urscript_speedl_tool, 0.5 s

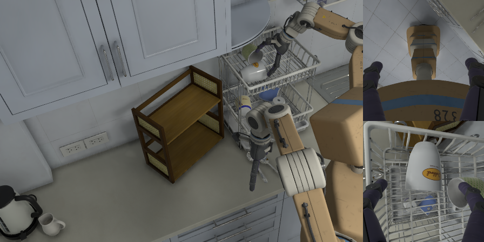R 240 1074 1361, -53 84 12, -26 -30 92, 113, tips 0 -65 146, 0 64 147. L 137 1030 763, 0 100 0, 41 0 91, 126, tips 0 75 146, 0 -74 147. Camera 1445, -8 72 69, 99 11 0

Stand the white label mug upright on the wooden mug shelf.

speedl(in_tool([0.004, 0.005, 0.121, 0.00, -0.02, -0.01]), a=5) # right
rq_move(84) # right
set_thumb([0.000, 0.005, 0.001]) # right
set_index([0.000, -0.013, 0.002]) # right
speedl(in_tool([0.001, 0.000, 0.000, 0.00, 0.00, 0.00]), a=5) # left
rq_move(0) # left
set_thumb([0.000, 0.000, 0.000]) # left
set_index([0.000, 0.000, 0.000]) # left
